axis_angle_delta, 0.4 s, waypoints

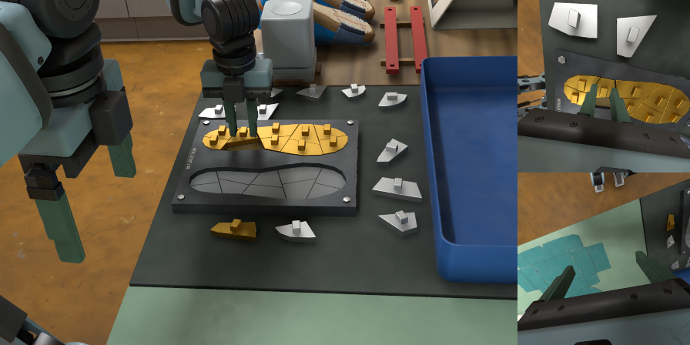R 424 -145 299, 0 0 -100, 0 100 0, 110. L 400 378 36, 0 0 -100, 100 10 0, 23. Base. Camera 715 -590 695, -23 77 -60, 97 23 -9

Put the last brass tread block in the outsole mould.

left position: 0.0 0.0 1.9; rotation: -0.32 0.18 -0.93 0.3
base: 0.0 0.0 0.0
